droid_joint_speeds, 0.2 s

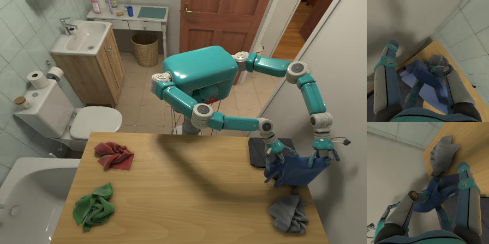R joints 100 6 -78 49 51 -55 -87, 665 118 1080, 78 23 -58, -63 35 -70, 2, tips 0 2 119, 75 0 122, 0 17 119, -77 0 122. L joints 99 53 -104 60 -80 30 16, 750 312 1078, 75 -13 -65, 62 -21 76, 2, tips 0 9 122, 76 0 122, 0 -7 117, -76 0 122. Torso joints 449. Base. Camera 745 -487 1881, -50 27 -82, 42 91 4

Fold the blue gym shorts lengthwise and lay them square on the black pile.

[-0.11, -0.02, -0.06, 0.14, -0.14, -0.01, 0.20, 1.00, 0.000, 0.000, 0.000, 0.000, 0.000, 0.000, 0.000, 0.000, 0.000, 0.000, 0.000, 0.000, -0.01, 0.12, -0.23, 0.33, -0.39, -0.30, 0.49, 1.00, 0.000, 0.000, 0.000, 0.000, 0.000, 0.000, 0.000, 0.000, 0.000, 0.000, 0.000, 0.000, 0.000, 0.000, 0.000, 0.00]
